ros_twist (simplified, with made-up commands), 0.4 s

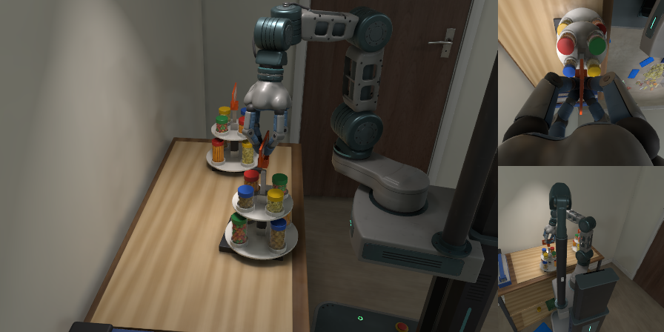R 405 167 298, -1 24 -97, -74 65 17, 4, tips 0 -11 156, 12 0 156, 0 12 156, -11 0 156. Base. Camera 200 1084 806, 22 -83 -51, -96 -26 2

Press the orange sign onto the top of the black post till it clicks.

twist: {linear: {x: -0.002, y: 0.001, z: -0.001}, angular: {x: 0.00, y: 0.00, z: 0.00}}
gripper: {position: 0.000}
thumb: {thumb_x: 0.000, thumb_y: 0.000, thumb_z: 0.000}
index: {index_x: 0.000, index_y: 0.000, index_z: 0.000}
middle: {middle_x: 0.000, middle_y: 0.000, middle_z: 0.000}
ring: {ring_x: 0.000, ring_y: 0.000, ring_z: 0.000}
cmd_vel: {linear: {x: 0.000, y: 0.000}, angular: {z: 0.000}}
